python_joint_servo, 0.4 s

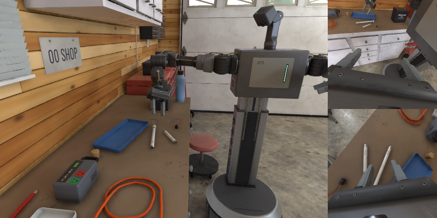R joints 81 107 -79 116 -55 3 55, 392 -597 131, 58 10 -80, 62 -70 36, 48. L joints 84 45 -60 114 -58 41 -112, 424 92 284, -30 -82 -48, -92 39 -8, 110. Torso joints 750. Camera 1323 -445 492, -93 -12 -34, -13 99 0
right.servo_j([1.420, 1.867, -1.378, 2.033, -0.958, 0.049, 0.952])
right.gripper.move(0.048)
left.servo_j([1.470, 0.779, -1.040, 1.996, -1.017, 0.710, -1.963])
left.gripper.move(0.110)
torso.move(0.750)

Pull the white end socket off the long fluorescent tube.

right.servo_j([1.388, 1.766, -1.365, 1.917, -1.044, 0.019, 1.502])
right.gripper.move(0.043)
